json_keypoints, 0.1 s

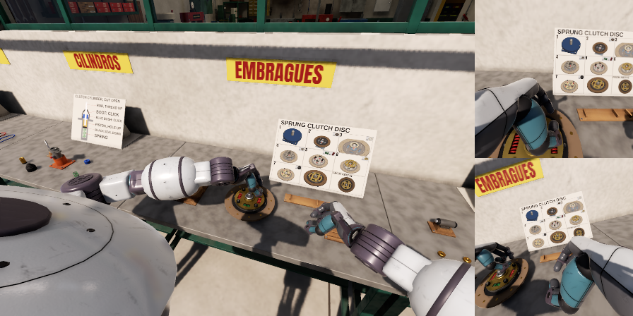R 625 -288 120, 27 65 -71, 92 -39 0, 8, tips 24 38 133, 26 78 136, 8 54 93. L 782 -104 81, 7 -54 -84, -99 -15 2, 8, tips 24 -38 133, 26 -79 136, 9 -54 93. Base. Camera 113 -175 704, 80 20 -57, 23 -97 -2
{"right": {"points": [592.4, -366.4, 205.4, 612.3, -283.0, 120.3, 638.3, -293.9, 120.3], "thumb": [24.3, 37.6, 133.1], "index": [26.1, 78.3, 135.8], "middle": [8.4, 54.2, 92.7]}, "left": {"points": [773.9, -38.9, 181.1, 768.1, -106.0, 80.8, 795.9, -101.8, 80.3], "thumb": [24.4, -38.0, 133.5], "index": [26.0, -78.7, 135.7], "middle": [8.9, -54.4, 92.5]}, "base": [0.0, 0.0, 0.000]}

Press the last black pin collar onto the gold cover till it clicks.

{"right": {"points": [592.2, -366.5, 205.5, 612.1, -283.1, 120.4, 638.0, -294.0, 120.5], "thumb": [24.4, 37.0, 133.1], "index": [25.9, 78.0, 135.7], "middle": [8.4, 54.3, 92.9]}, "left": {"points": [764.4, -11.8, 205.5, 758.5, -80.7, 106.4, 786.2, -76.5, 105.8], "thumb": [24.5, -37.4, 133.5], "index": [25.9, -78.7, 135.6], "middle": [8.9, -54.4, 92.6]}}
